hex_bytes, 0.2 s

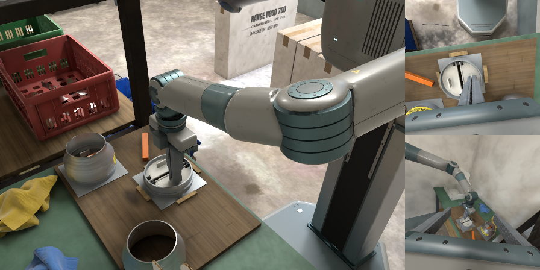R -40 271 946, -11 41 -91, -99 -17 4, 128. L -73 651 638, -1 100 0, 62 0 -78, 4. Camera 707, 0 63 78, 100 1 0

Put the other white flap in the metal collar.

8008008008008008000008058058017F8805800D06
